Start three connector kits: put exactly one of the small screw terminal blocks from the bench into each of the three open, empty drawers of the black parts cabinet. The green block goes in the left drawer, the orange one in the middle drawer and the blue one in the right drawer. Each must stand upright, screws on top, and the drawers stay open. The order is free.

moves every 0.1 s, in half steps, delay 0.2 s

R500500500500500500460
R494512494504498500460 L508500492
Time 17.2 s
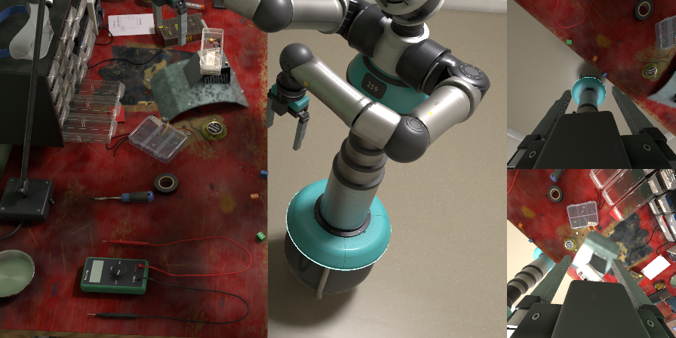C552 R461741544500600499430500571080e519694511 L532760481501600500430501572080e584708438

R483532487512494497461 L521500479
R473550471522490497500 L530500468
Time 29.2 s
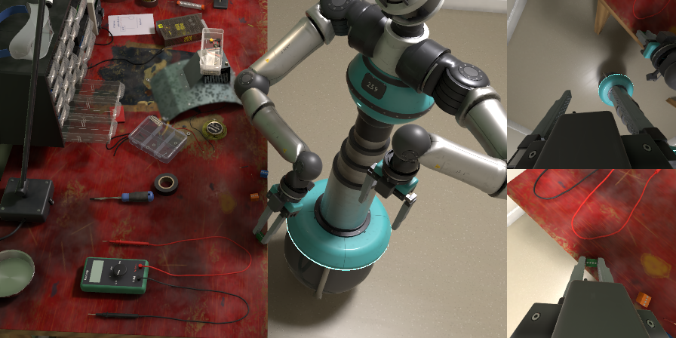C552 R523815445461587469438499578020e514760522 L583760429501600500430501572080e648717422

R488482507e486484507
R473464515500504500500
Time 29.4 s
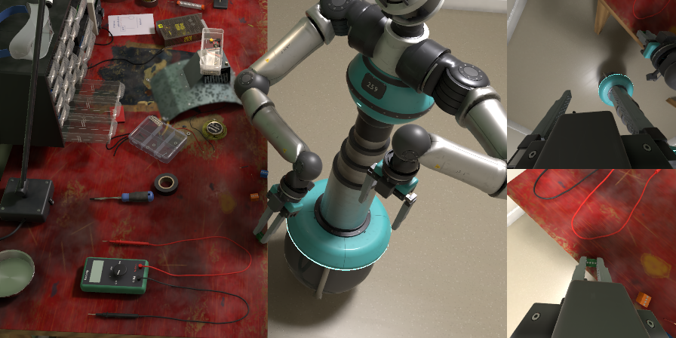C552 R523815445461587469438499578019e514760522 L583760429501600500430501572080e648717422

R453450530500510498500
R438444541500514498500
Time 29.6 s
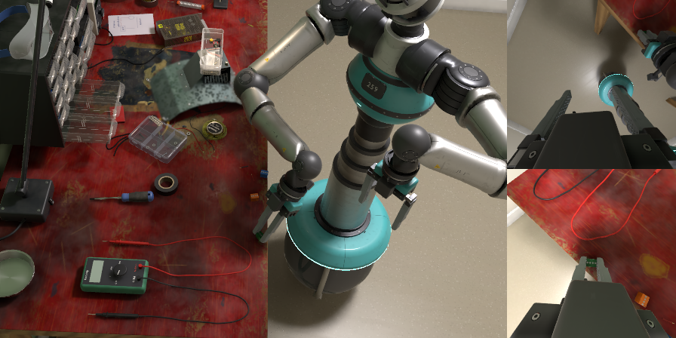C552 R521812446460586469438499579019e511757523 L583760429501600500430501572080e648717422

R426446548500516500500
R423452552500516500500
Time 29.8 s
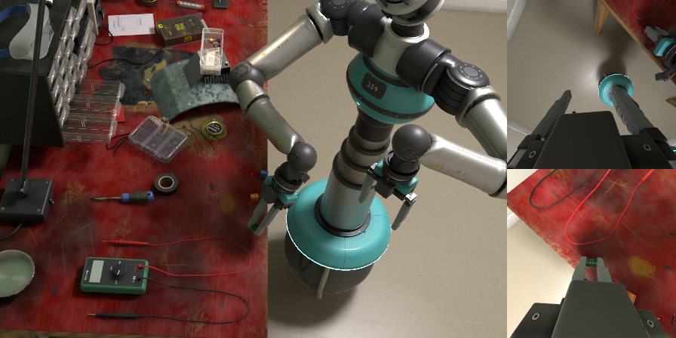C552 R515806449460587471442500581019e507754528 L583760429501600500430501572080e648717422

R421458554500516500500e469468554
R419464554502518500500e473468551
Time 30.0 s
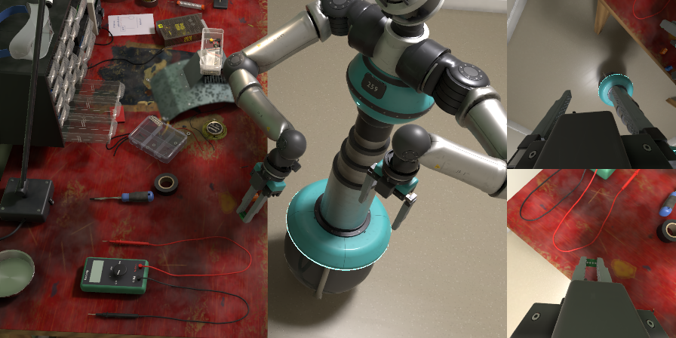C552 R509802453458587473446500584019e505753531 L583760429501600500430501572080e648717422

R417466554502518500500e477472553
R415470556500516502500e481474555
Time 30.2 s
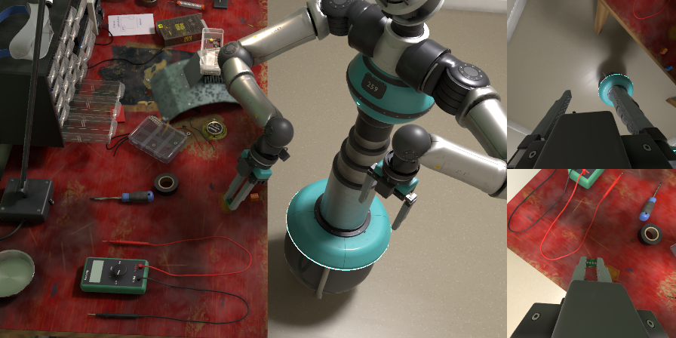C552 R501797459457587475451501587019e502750537 L583760429501600500430501572080e648717422

R415472556500516502500
R415476554500516500500
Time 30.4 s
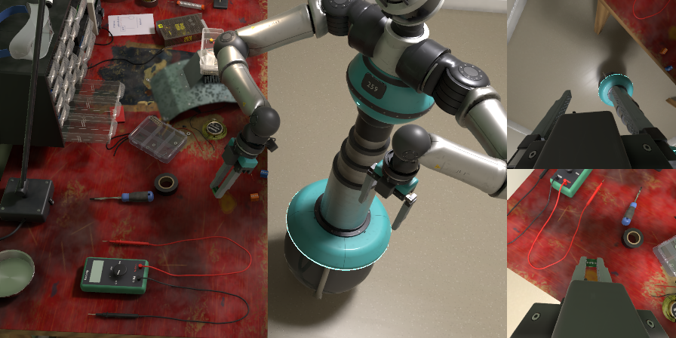C552 R489792467455587479458500591019e498745546 L583760429501600500430501572080e648718422

R413478554500516500500
R413478556500516500500
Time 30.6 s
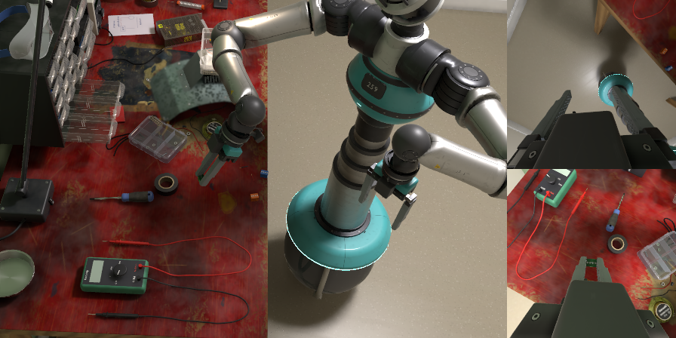C552 R480789473454587482463500593019e497743551 L583760429501600500430501572080e648717422

R413480554500516502500
R413482552500516502500
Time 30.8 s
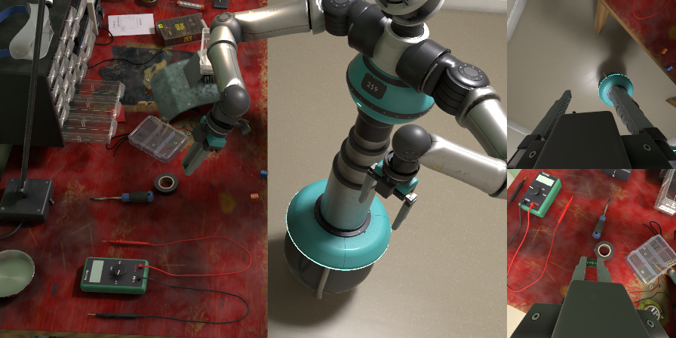C552 R470787479453587485469500595019e496741556 L583760429501600500430501572080e648717422

R411484555500516502500
R411486553500516500500e497480516
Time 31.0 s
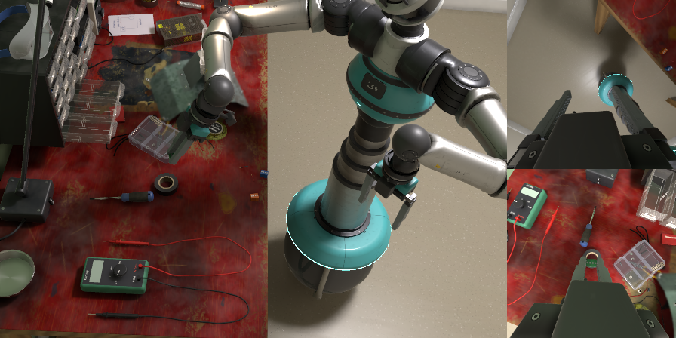C552 R461785485452587488475500597019e496740560 L583760429501600500430501572080e648717422

R411490553500516500500
R408490551500516502500
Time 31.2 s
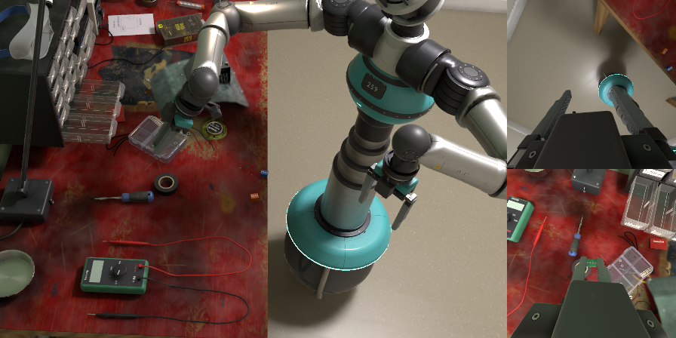C552 R451783491451587491481500598019e496738562 L583760429501600500430501572080e648717422

R408494551500516502500
R410496547500516502500
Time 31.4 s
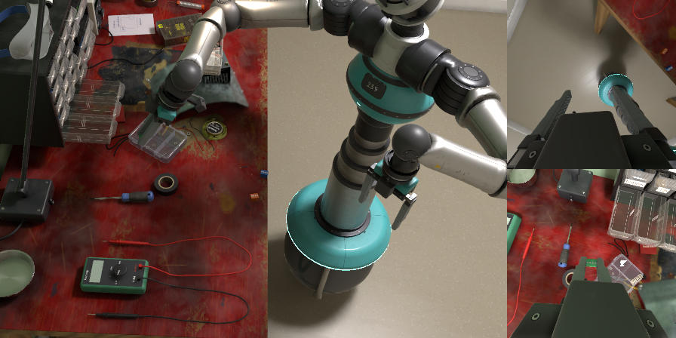C552 R441782496451587493487500599019e495736562 L583760429501600500430501572080e648717422

R420500536500514502500
R433502527500512502500
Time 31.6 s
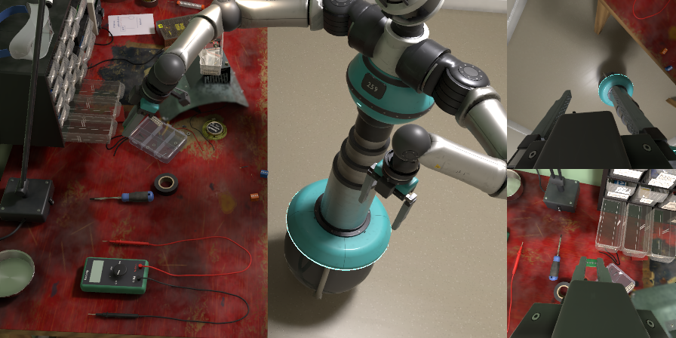C552 R431782502451587497493500600019e495736560 L583760429501600500430501572080e648717422

R453502516500508502500
R470500509500504502500
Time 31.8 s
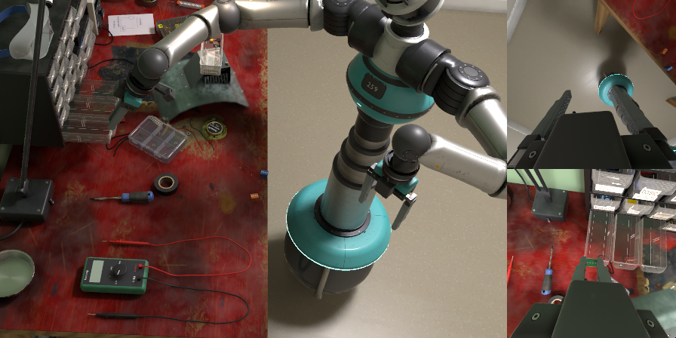C552 R422782505450587499498500600019e495735557 L583760429501600500430501572080e648717422

R486500505
R496500500500502500500
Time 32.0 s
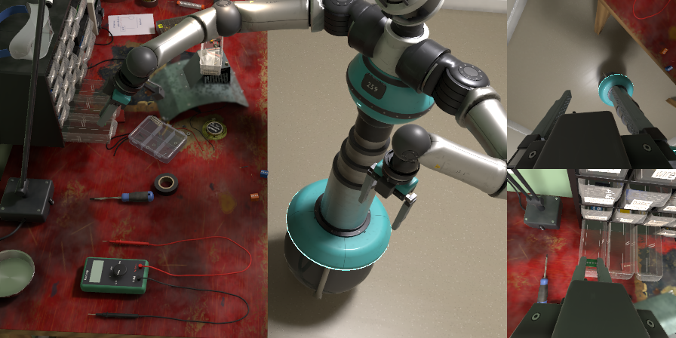C552 R418782507450587500501500600019e495735554 L583760429501600500430501572080e648717422

hold
hold
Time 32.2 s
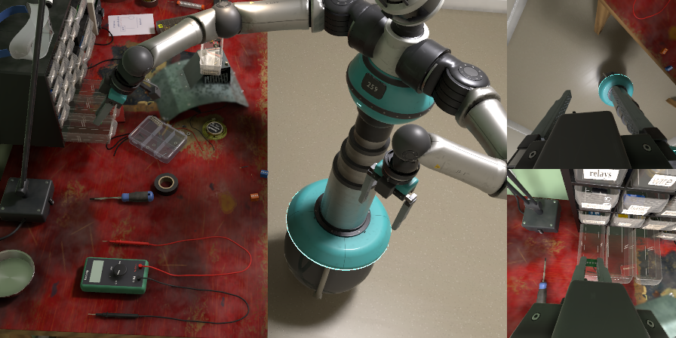C552 R417782507450587500501500600019e495735554 L583760429501600500430501572080e648717422

hold
R490514499500498500500
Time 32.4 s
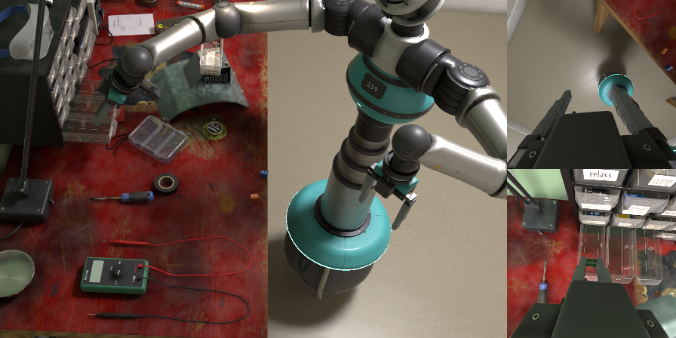C552 R416782507450587501502500600019e495735553 L583760429501600500430501572080e648717422

R480528497
R482540497502498500500
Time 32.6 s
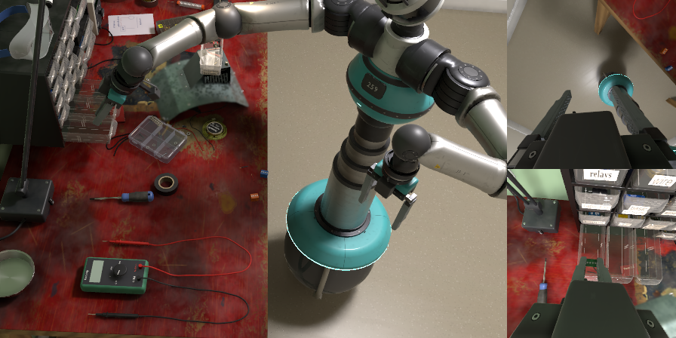C552 R416782507450587501502500600019e495735553 L583760429501600500430501572080e648717422

R488546499
R494542500500498500500
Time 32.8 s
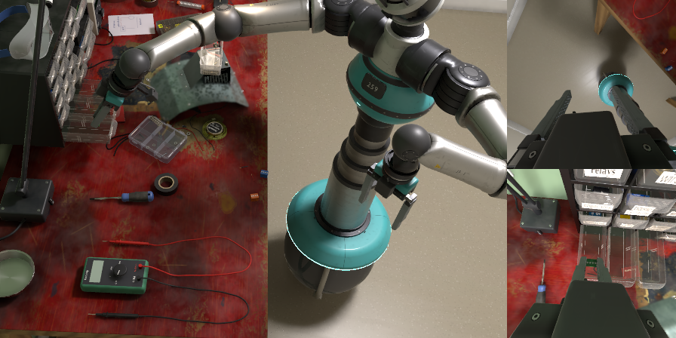C552 R414786506450587500501500600019e496736549 L583760429501600500430501572080e648717422

R496534500
R500524500
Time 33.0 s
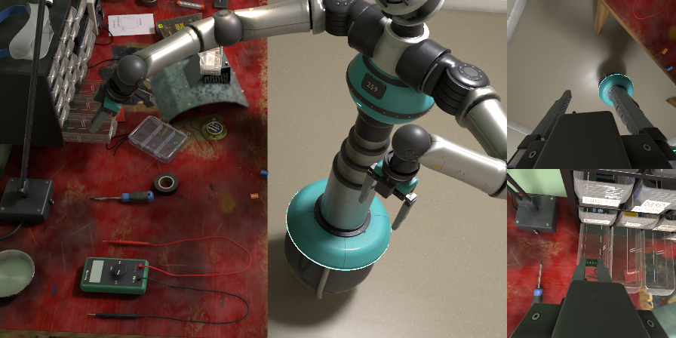C552 R413790506450587501501499600019e496737548 L583760429501600500430501572080e648717422

R500514500
R500506500
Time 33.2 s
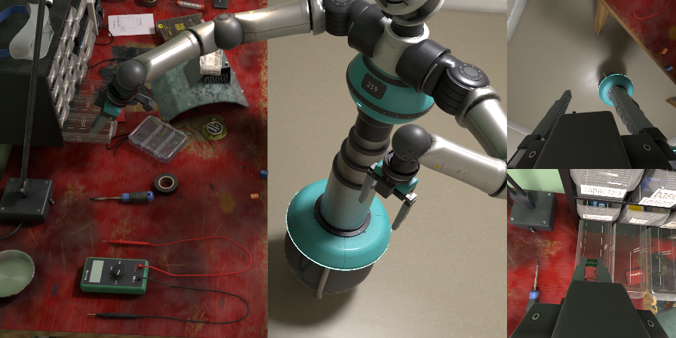C552 R413795506451587500500500600019e497739546 L583760429501600500430501572080e648717422

hold
hold
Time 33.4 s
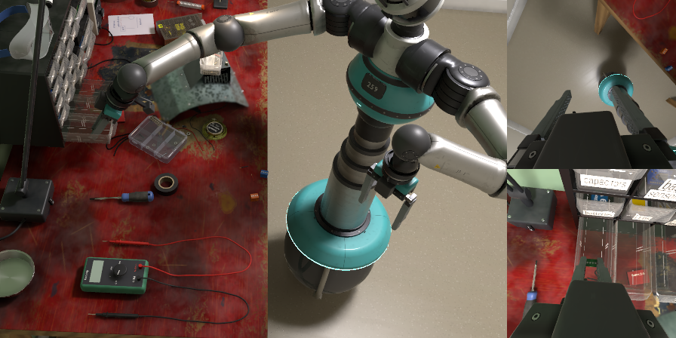C552 R412795506450587500500500600019e497740546 L583760429501600500430501572080e648717422

R500504500500500500510
R500504500500500500507
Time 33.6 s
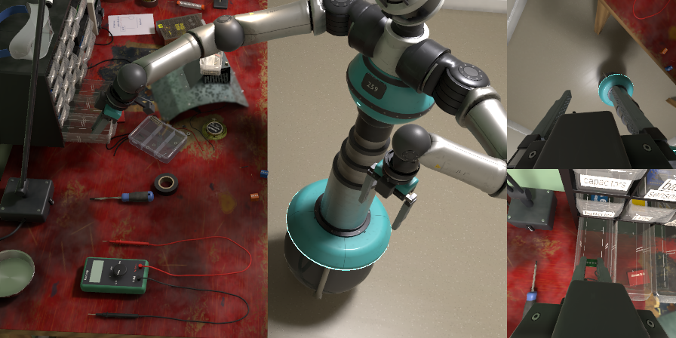C552 R412795506450587500500500600019e497740546 L583760429501600500430501572080e648717422

hold
L500500500
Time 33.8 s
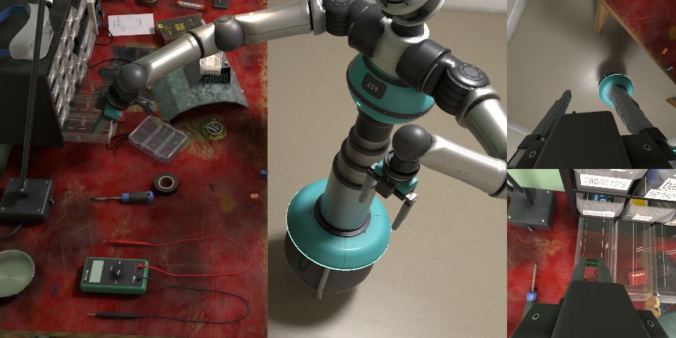C552 R412796507450587500500500600027e497740547 L583760430501600500430501572080e648717422

hold
hold
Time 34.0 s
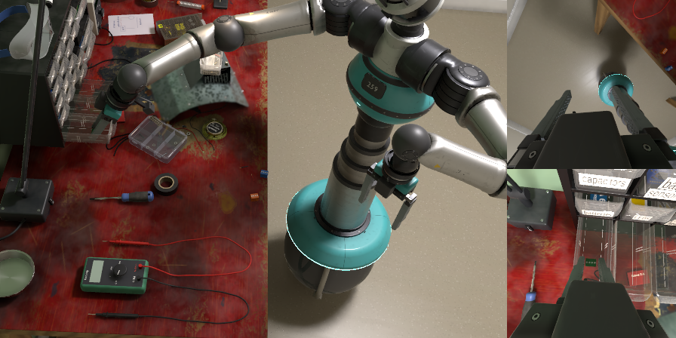C552 R412796507450587500500500600026e497740547 L583760430501600500430501572080e648717422

R506490498
R514470497
R528446495e492478540
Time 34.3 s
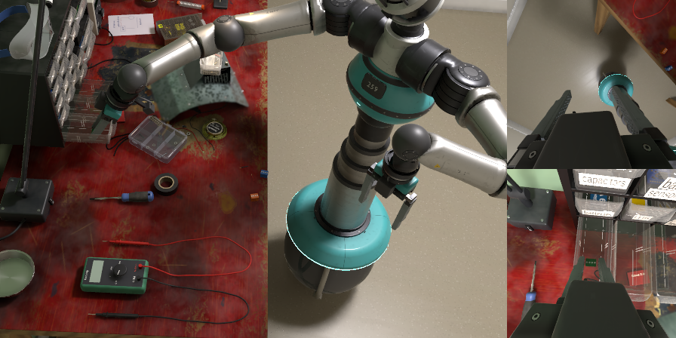C552 R413796507450587500500500600026e497740547 L583760430501600500430501572080e648717422

R546430496
R568440495500502498500
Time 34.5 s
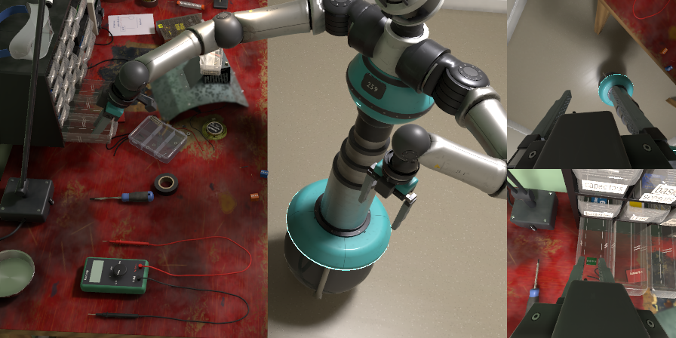C552 R416790506450587500500500600026e496738552 L583760429501600500430501572080e648717422

R592466493500504496500
R606488491500506496500
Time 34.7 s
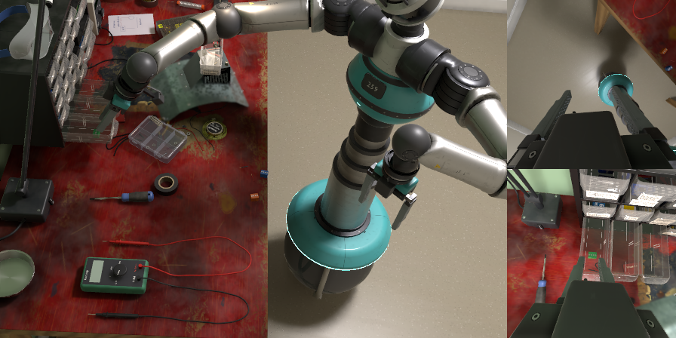C552 R420784506450586500500500600026e495736555 L583760430501600500430501572080e648717422

R610502490500506496500
R608510491500506496500
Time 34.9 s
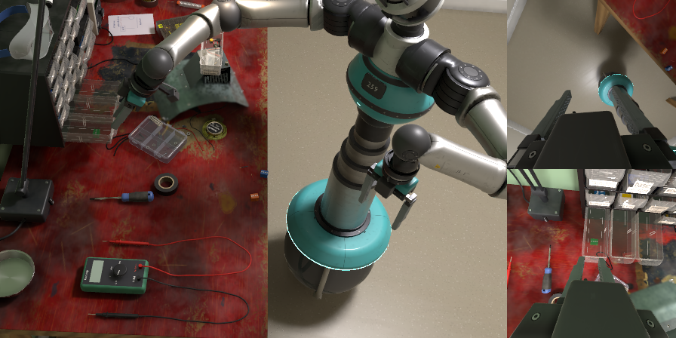C552 R431781505450587501501500600026e495736561 L583760429501600500430501572080e648717422

R608514491502506496500
R610518488502506496500e502508504
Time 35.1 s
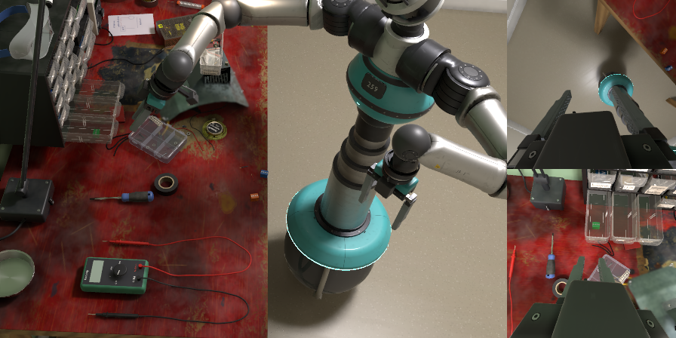C552 R446782504451587501504501600026e496737567 L583760430501600500430501572080e648717422

R610520488500506496500e502510498
R608522491500506496500e501514490
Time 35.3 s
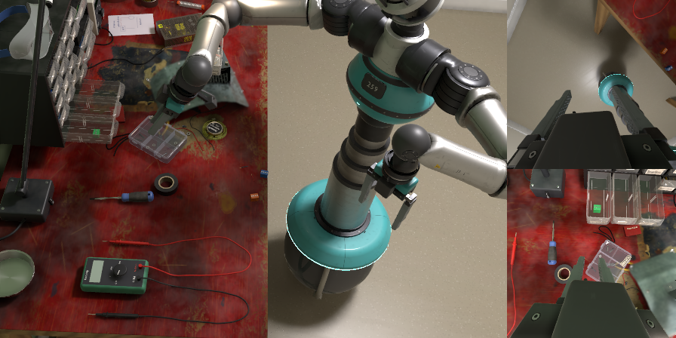C552 R455783503452588502505500600026e496738567 L583760430501600500430501572080e648717422

R608524489502506496500
R608526489502506496500
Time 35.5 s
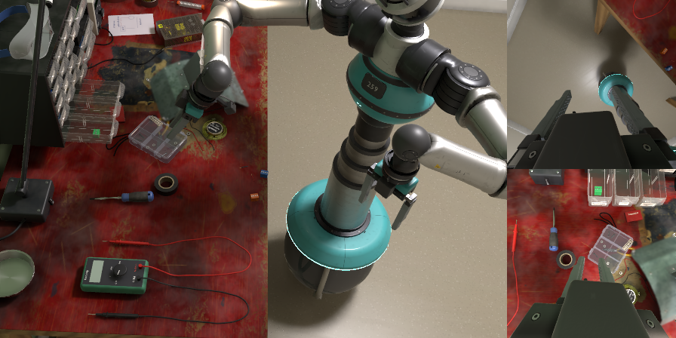C552 R467785502453588503507501600026e496739567 L583760430501600500430501572080e648717422

R608528489500506496500e502518464
R606528489500506498500e498502456
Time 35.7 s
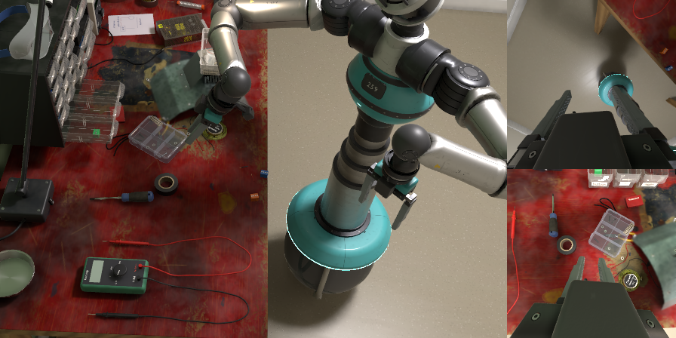C552 R478788500453588504509500600026e497741565 L583760430501600500430501572080e648718422

R606528489500506498500e497492444
R606532489e499490436
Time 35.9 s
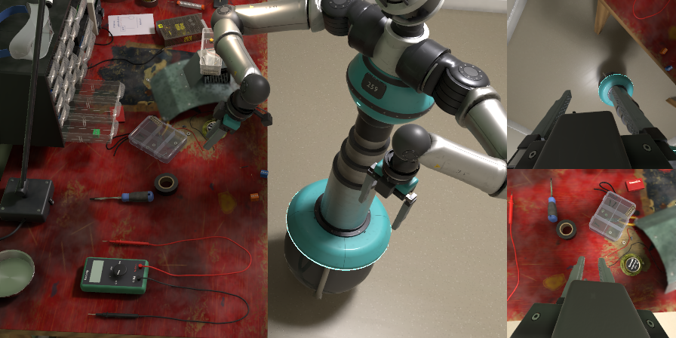C552 R493791499454589505512500599026e497743559 L583760430501600500430501572080e648717422

R604534489500506496500e502490428
R594532491e508492425
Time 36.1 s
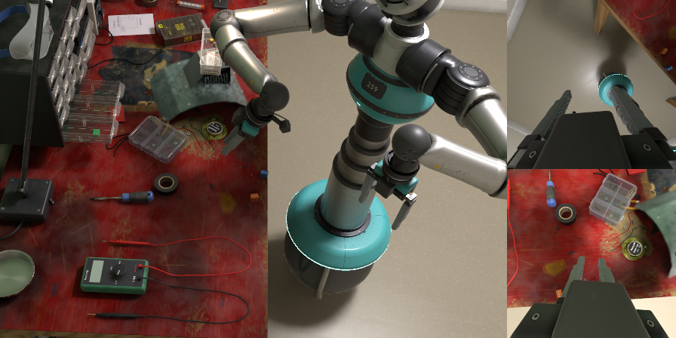C552 R504795498455589506513500599026e497742552 L583760429501600500430501572080e648717422

R580528492502504498500e510492429
R562522495502504498500e511490441
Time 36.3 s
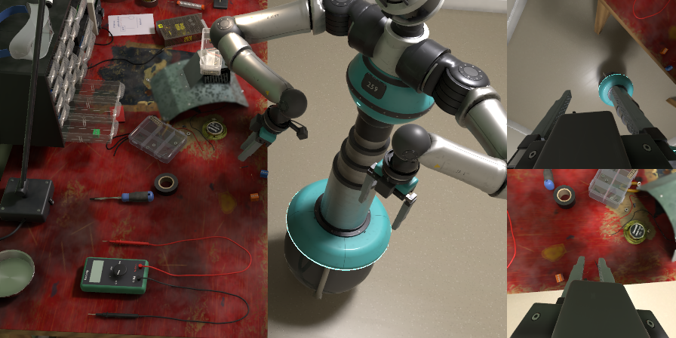C552 R513798497456589506515500599026e497742548 L583760430501600500430501572080e648717422

R542514496500504498500e508492462
R522510497e503496482
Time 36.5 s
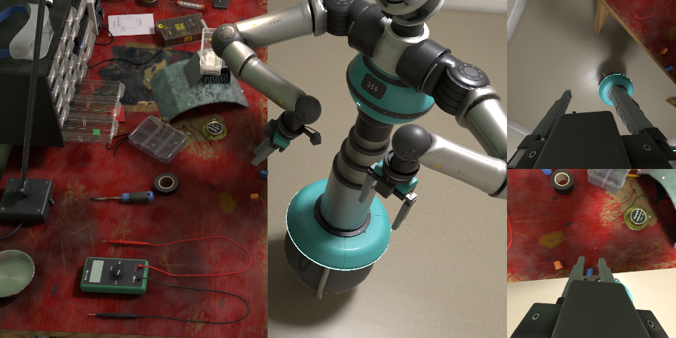C552 R521801496456589507516500599026e498741540 L583760430501600500430501572080e648717422

R508504500e502500494
R502500500e500502500
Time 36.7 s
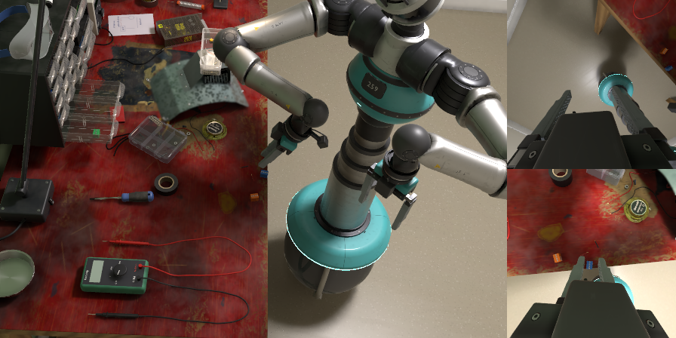C552 R524802496456590508517500598026e499740535 L583760429501600500430501572080e648717422

hold
hold
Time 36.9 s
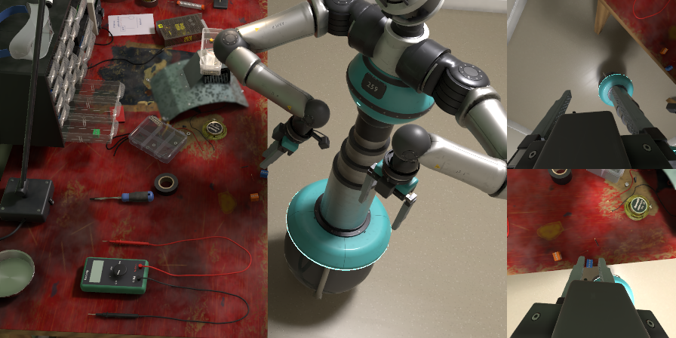C552 R525802496457590508518500598026e500740534 L583760430501600500430501572080e648717422

hold
R500522498500502500508
R502542496
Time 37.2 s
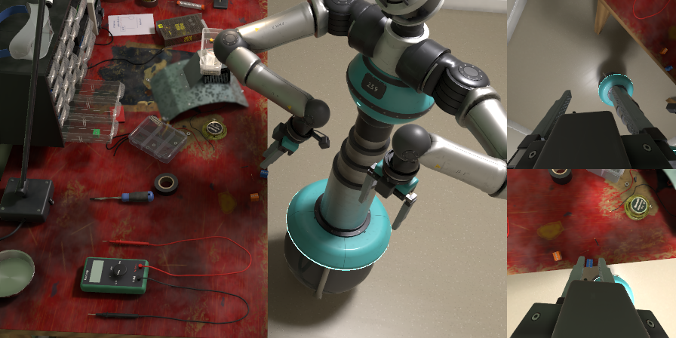C552 R525802496457590508518500598026e500740534 L583760429501600500430501572080e648717422

R502548496500502500500
R502544498
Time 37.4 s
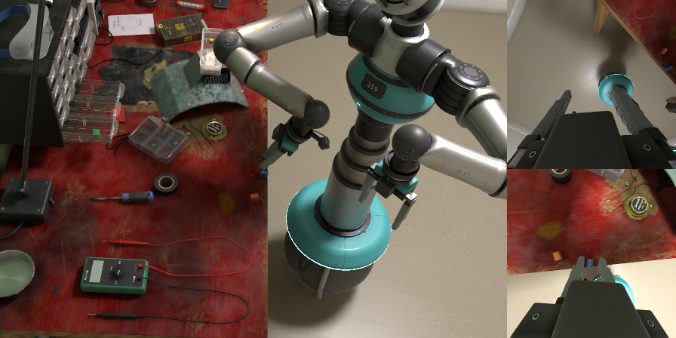C552 R525806496457590508518500598034e500743534 L583760430501600500430501572080e648717422

R500536500
R500524500
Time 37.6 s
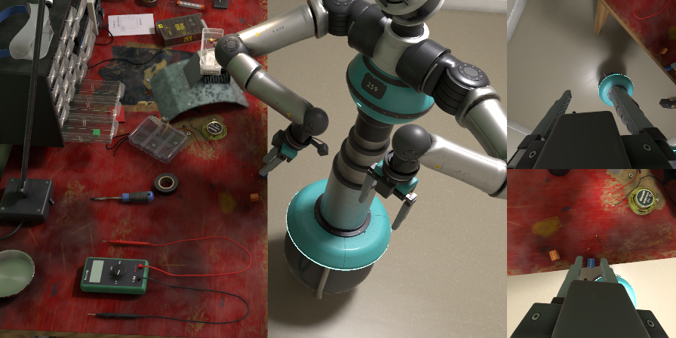C552 R525809495457590509519500598034e501744534 L583760429501600500430501572080e648717422

hold
hold
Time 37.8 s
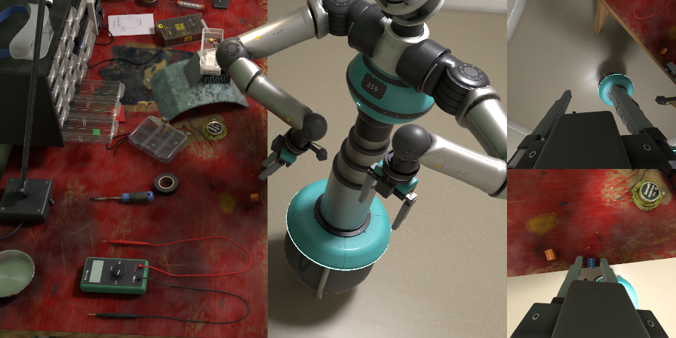C552 R525814495457590509519500598034e502746534 L583760430501600500430501572080e648717422

hold
R500500498500500500466
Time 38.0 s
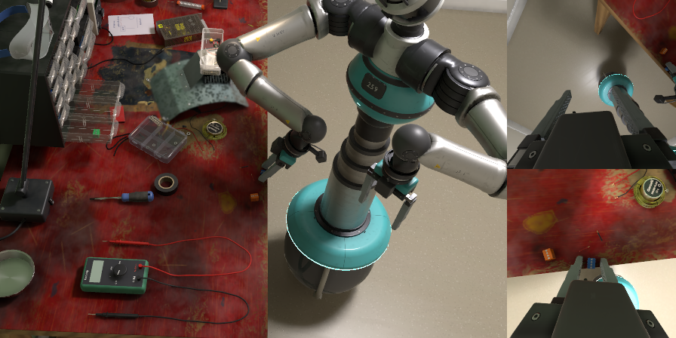C552 R525815495457590509519500598034e502747534 L583760430501600500430501572080e648717422

hold
hold
hold
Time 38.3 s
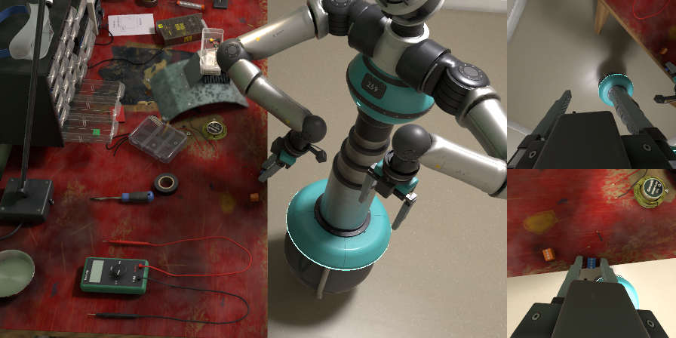C552 R525815495457590509519500598034e502747534 L583760430501600500430501572080e648717422

hold
hold
